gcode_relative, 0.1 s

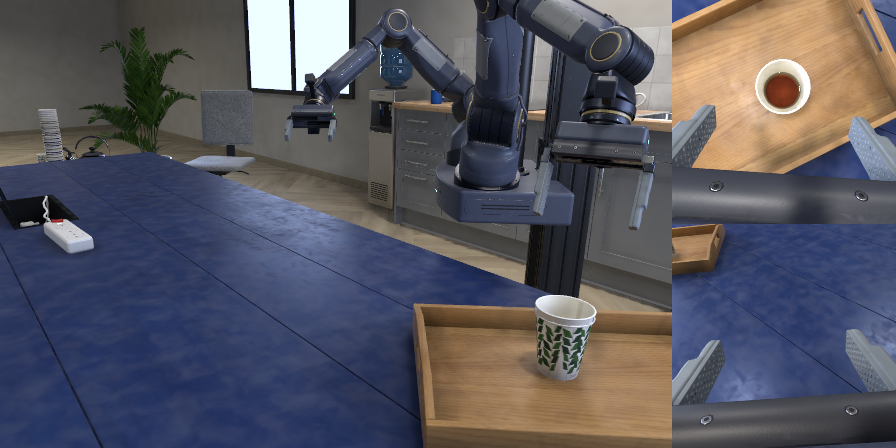R 512 147 997, -3 91 -42, 100 3 0, 100. L 19 762 977, 21 38 -90, 88 -47 0, 110. Camera 261 1496 1172, 13 -95 -29, -99 -13 -1

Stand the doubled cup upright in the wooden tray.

T2 G91 G1 X-0.3 Y-0.3 Z1.0
